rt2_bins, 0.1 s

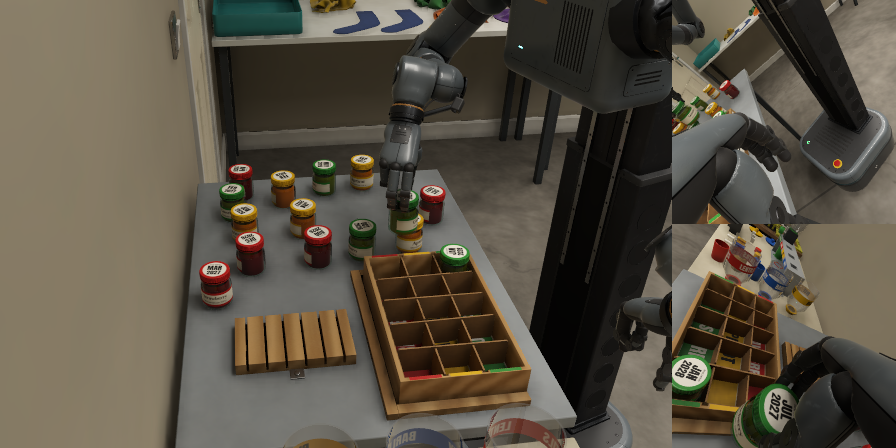R 382 -46 172, -1 0 -100, 68 73 -1, 47, tips 17 14 124, 26 78 125, 6 77 125, -13 42 57. L 262 440 128, 0 0 -100, 30 95 0, 60, tips 16 -8 124, 27 -85 125, 6 -85 125, -13 -40 67. Camera 956 889 793, -36 -77 -53, -91 42 0

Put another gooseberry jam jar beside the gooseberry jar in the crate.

0 125 146 128 129 129 117 170 128 128 128 128 128 128 128 128 128 128 128 128 128 128 128 128 128 128 95 128 128 128 128 128 128 128 128 128 128 128 128
